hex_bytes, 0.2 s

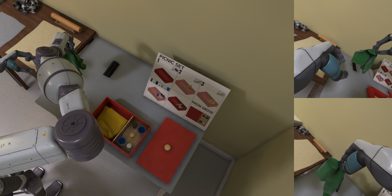R -384 957 749, 7 94 33, 15 -34 93, 0, tips 23 51 151, 28 71 155, 6 67 153. L -593 1057 716, 88 47 -9, -10 -1 -99, 37, tips 21 -29 153, 30 -87 155, 6 -87 155. Base. Camera 1287, 1 90 45, 100 -1 0

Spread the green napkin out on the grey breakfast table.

8476D362C82384174EFFF8008008008008008007FF7F4801800800800800800800AF9800800800800800800800800800800800800
